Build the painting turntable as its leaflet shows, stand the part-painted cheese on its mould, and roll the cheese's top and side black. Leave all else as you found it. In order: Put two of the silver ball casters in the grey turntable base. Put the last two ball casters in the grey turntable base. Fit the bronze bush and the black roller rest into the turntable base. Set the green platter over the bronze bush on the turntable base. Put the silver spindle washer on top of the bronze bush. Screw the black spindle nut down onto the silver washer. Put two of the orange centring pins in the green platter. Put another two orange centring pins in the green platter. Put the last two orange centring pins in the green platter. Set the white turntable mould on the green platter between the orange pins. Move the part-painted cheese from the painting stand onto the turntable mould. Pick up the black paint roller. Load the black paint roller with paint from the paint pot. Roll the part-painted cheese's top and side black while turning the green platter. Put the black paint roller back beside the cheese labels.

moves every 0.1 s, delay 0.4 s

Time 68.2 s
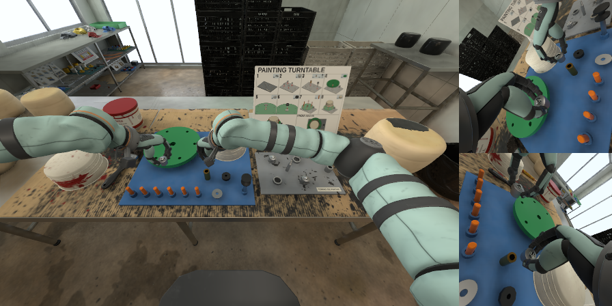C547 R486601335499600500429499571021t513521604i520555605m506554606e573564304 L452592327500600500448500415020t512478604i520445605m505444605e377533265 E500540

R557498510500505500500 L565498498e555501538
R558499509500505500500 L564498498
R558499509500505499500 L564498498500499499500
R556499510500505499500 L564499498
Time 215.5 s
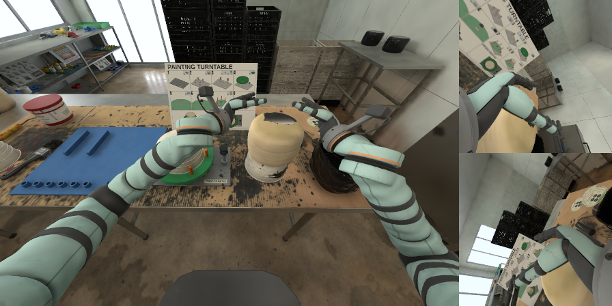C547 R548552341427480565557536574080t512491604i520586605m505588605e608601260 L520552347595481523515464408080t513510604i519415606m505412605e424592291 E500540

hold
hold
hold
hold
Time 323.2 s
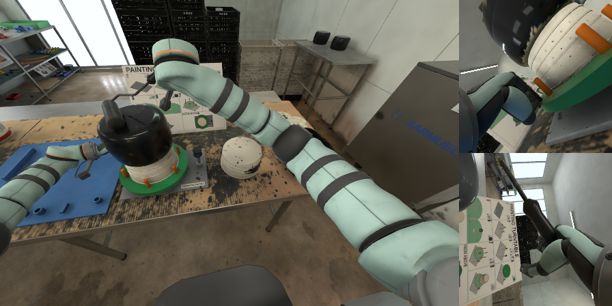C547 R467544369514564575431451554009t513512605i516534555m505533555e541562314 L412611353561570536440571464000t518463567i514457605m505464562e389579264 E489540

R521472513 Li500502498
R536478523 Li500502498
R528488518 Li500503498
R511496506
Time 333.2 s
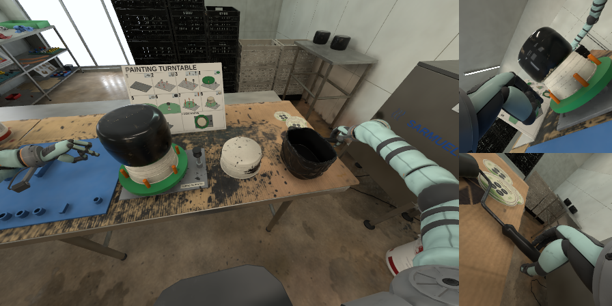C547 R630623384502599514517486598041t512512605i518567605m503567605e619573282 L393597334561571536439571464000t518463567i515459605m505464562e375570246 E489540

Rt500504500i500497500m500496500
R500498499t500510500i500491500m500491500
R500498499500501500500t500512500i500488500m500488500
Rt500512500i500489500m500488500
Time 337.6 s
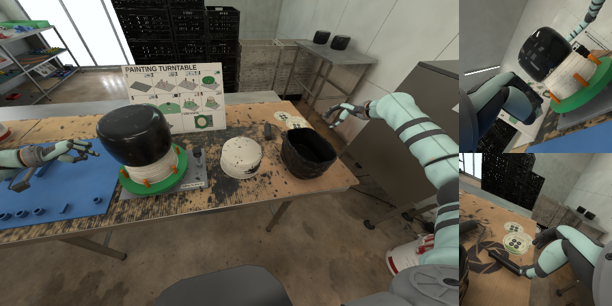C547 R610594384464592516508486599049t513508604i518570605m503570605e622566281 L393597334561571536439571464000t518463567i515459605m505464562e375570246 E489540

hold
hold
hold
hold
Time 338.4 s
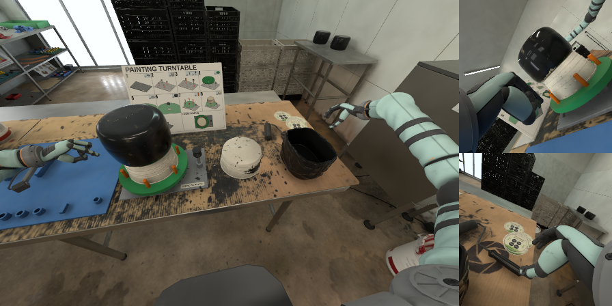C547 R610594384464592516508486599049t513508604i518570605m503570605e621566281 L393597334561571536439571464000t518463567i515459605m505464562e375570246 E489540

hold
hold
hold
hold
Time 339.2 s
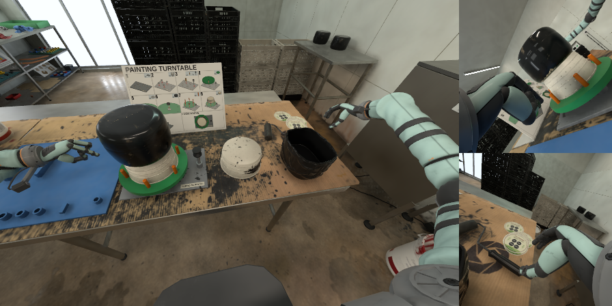C547 R610594384464592516508486599049t513508604i518570605m503570605e621566281 L393597334561571536439571464000t518463567i515459605m505464562e375570246 E489540

hold
hold
hold
hold
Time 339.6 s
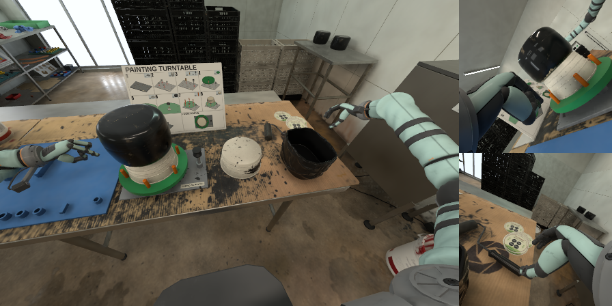C547 R610594384464592516508486599049t513508604i518570605m503570605e621566281 L393597334561571536439571464000t518463567i515459605m505464562e375570246 E489540

hold
hold
hold
hold
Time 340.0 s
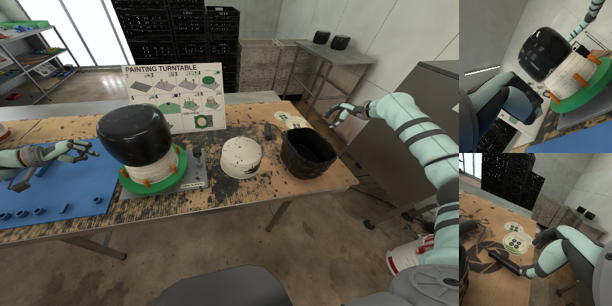C547 R610594384464592516508486599049t513508604i518570605m503570605e621566281 L393597334561571536439571464000t518463567i515459605m505464562e375570246 E489540

hold
hold
hold
hold
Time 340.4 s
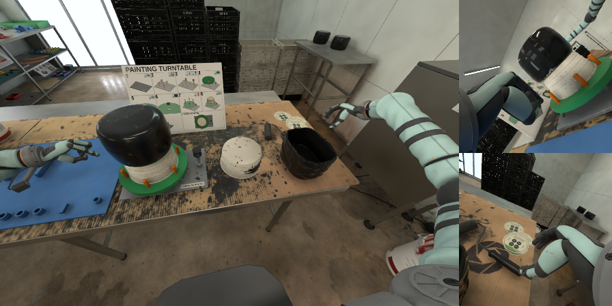C547 R610594384464592516508486599049t513508604i518570605m503570605e621566281 L393597334561571536439571464000t518463567i515459605m505464562e375570246 E489540

hold
Lt500500501i500499500
Lt499500511i499489503m500499507
Lt498512530i500473504m499495523
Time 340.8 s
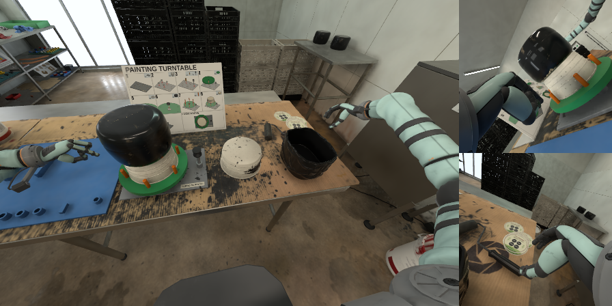C547 R610594384464592516508486599049t513508604i518570605m503570605e621566281 L393597334561571536439571464000t518463567i515459605m505464562e375570246 E489540

Lt496535536i501463502m498473539
Lt496545525i503466498m498455535
Lt498535510i504475496m499457520
Lt499520499i503485496m500472505
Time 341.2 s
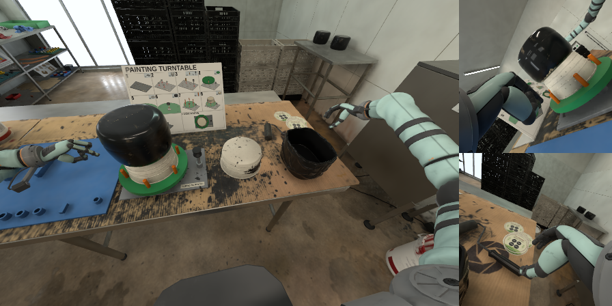C547 R610594384464592516508486599049t513508604i518570605m503570605e621566281 L393597334561571536439571464000t518463570i514457605m505464564e375570246 E489540

Lt499509498m500484500
hold
hold
hold
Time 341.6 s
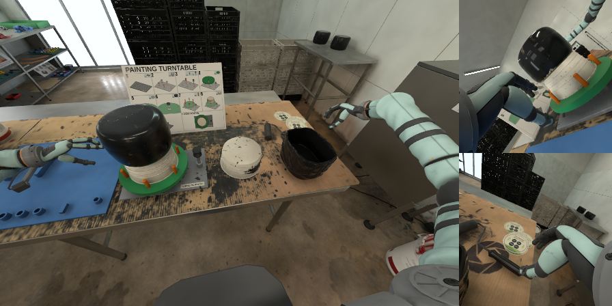C547 R610594384464592516508486599049t513508604i518570605m503570605e621566281 L393597334561571536439571464066t513502605i516419607m503426605e375570246 E489540

hold
hold
hold
hold
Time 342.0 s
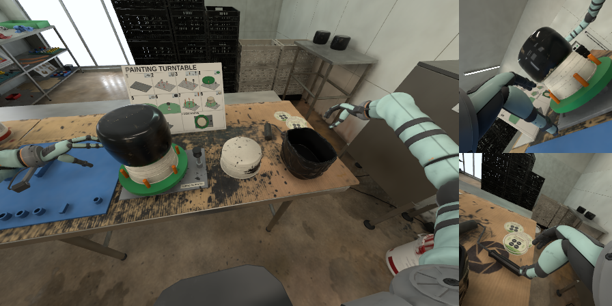C547 R610594384464592516508486599049t513508604i518570605m503570605e621566281 L393597334561571536439571464080t513511603i518414605m503411605e375570246 E489540

hold
hold
hold
hold
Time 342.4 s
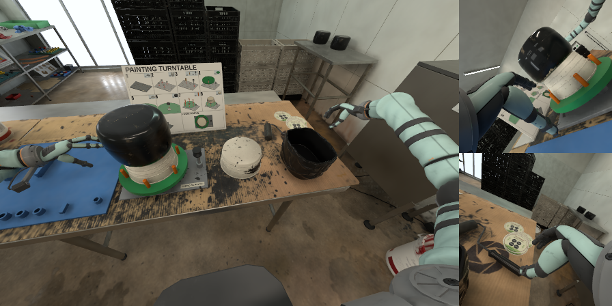C547 R610594384464592516508486599049t513508604i518570605m503570605e621566281 L393597334561571536439571464080t513511603i518414605m503411605e375570246 E489540

hold
hold
hold
hold
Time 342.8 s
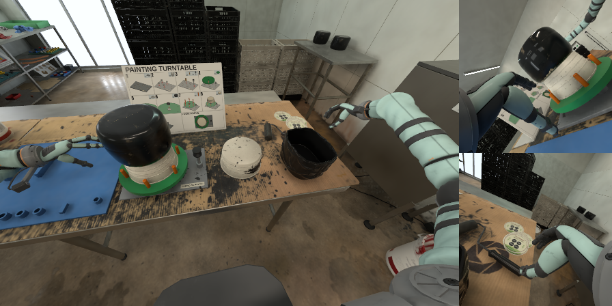C547 R610594384464592516508486599049t513508604i518570605m503570605e621566281 L393597334561571536439571464080t513511603i518414605m503411605e375570246 E489540

hold
hold
hold
hold
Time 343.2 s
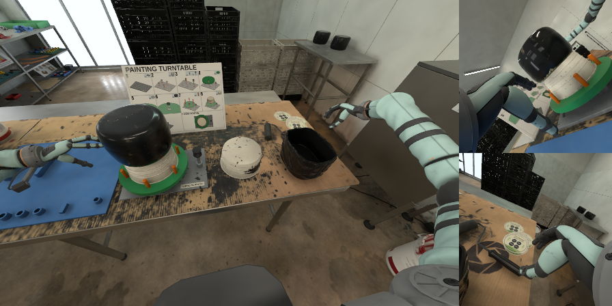C547 R610594384464592516508486599049t513508604i518570605m503570605e621566281 L393597334561571536439571464080t513511603i518414605m503411605e375570246 E489540

done
